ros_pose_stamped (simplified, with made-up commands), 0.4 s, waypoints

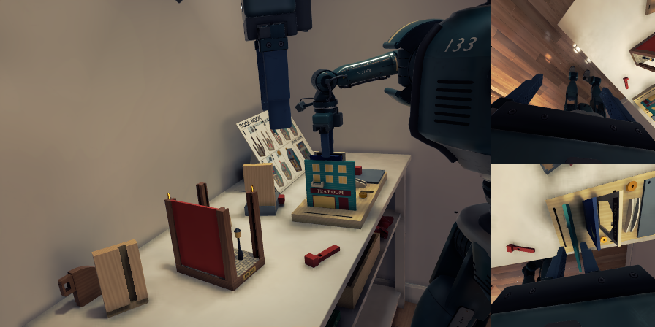R 201 -507 209, -1 0 -100, -48 -88 0, 28. L 403 205 470, 0 0 -100, 0 -100 0, 110. Base. Camera 437 653 540, 1 -96 -28, -99 2 -11
right_pose: {position: {x: 0.2007, y: -0.5072, z: 0.2090}, orientation: {x: 0.969, y: -0.248, z: -0.003, w: 0.002}}
right_gripper: {position: 0.0285}
left_pose: {position: {x: 0.4027, y: 0.2047, z: 0.4697}, orientation: {x: -1.000, y: -0.001, z: 0.000, w: 0.000}}
left_gripper: {position: 0.1100}
base: {forward: 0.0000, left: 0.0000, turn_left: 0.000}

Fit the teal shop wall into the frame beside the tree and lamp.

right_pose: {position: {x: 0.1990, y: -0.5089, z: 0.1490}, orientation: {x: 0.968, y: -0.252, z: 0.006, w: 0.000}}
